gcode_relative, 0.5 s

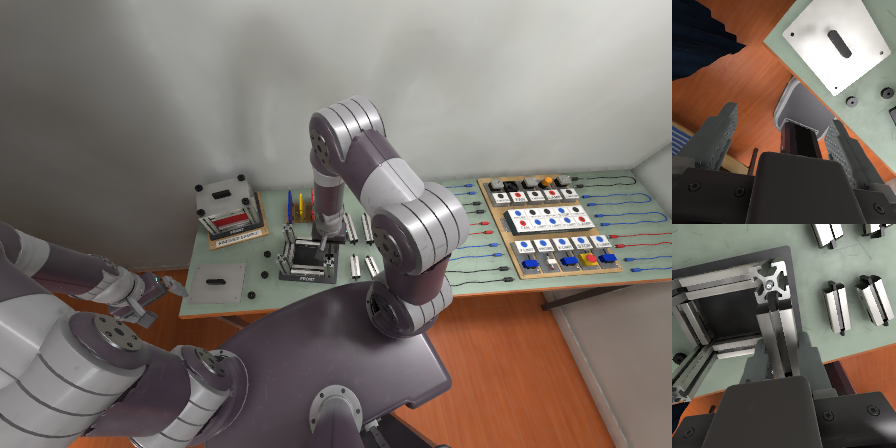R 324 -142 139, -1 0 -100, -46 -89 0, 29. L 310 322 216, 1 1 -100, 25 -97 0, 94. Base. Camera 3 -25 885, 45 -20 -87, -39 -92 0

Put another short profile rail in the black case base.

T1 G91 G1 X-0.1 Y-0.2 Z-68.4 A0.0 B0.0 C0.0 S20.0
